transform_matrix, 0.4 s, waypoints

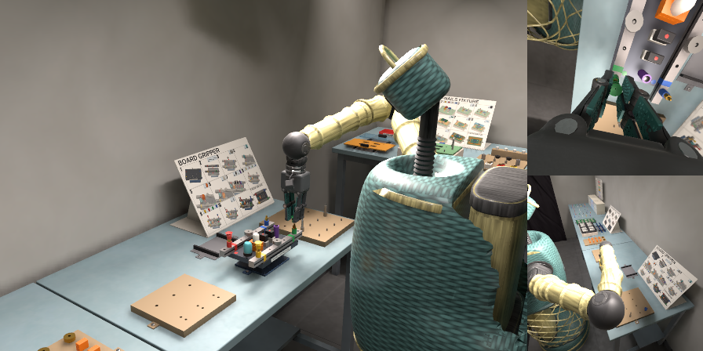R 494 -179 131, 0 0 -100, 100 -4 0, 17. Base. Camera -264 1153 783, 52 -79 -32, -83 -55 0
matrix: 0.036 0.999 -0.002 0.494 0.999 -0.036 0.003 -0.179 0.003 -0.002 -1.000 0.131; gripper: 0.017
base: 0.000 0.000 0.000

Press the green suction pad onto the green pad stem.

matrix: 0.036 0.999 -0.002 0.494 0.999 -0.036 0.002 -0.178 0.002 -0.002 -1.000 0.123; gripper: 0.000
